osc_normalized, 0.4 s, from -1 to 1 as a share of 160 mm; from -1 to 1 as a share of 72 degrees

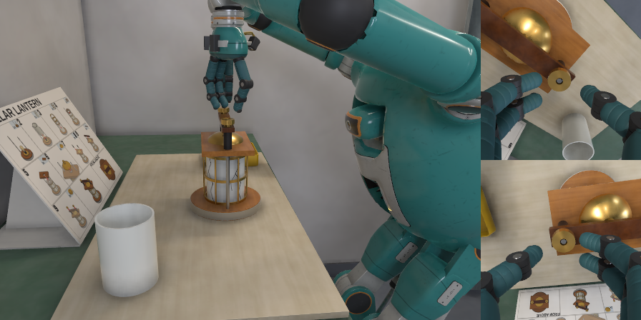R 483 -69 273, 0 -1 -100, 7 100 -1, 36, tips 0 -27 145, 12 26 147, -12 26 147. L 484 71 276, 0 0 -100, -58 81 0, 37, tips 0 28 146, 12 -26 147, -12 -26 147. Base. Camera 549 830 403, -11 -94 -31, -99 11 1

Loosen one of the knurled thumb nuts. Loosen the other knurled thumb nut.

[0.002, 0.007, -0.162, 0.000, 0.000, 0.000, 0.40, 0.000, 0.000, 0.000, 0.000, 0.000, 0.000, 0.000, 0.000, 0.000, 0.001, 0.000, -0.176, 0.000, 0.000, 0.000, 0.40, 0.000, 0.000, 0.000, 0.000, 0.000, 0.000, 0.000, 0.000, 0.000, 0.000, 0.000, 0.000]
